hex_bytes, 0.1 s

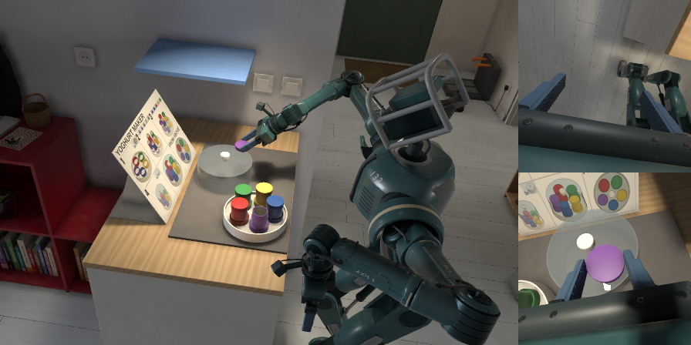R 15 917 1375, -75 66 6, 8 1 100, 55. L 181 888 669, 0 100 0, 13 0 99, 110. Base. Camera 1065, 4 60 80, 100 -7 0

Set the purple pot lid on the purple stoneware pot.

7D56D67BA80F8007EB9D0800800800800800800000800800800
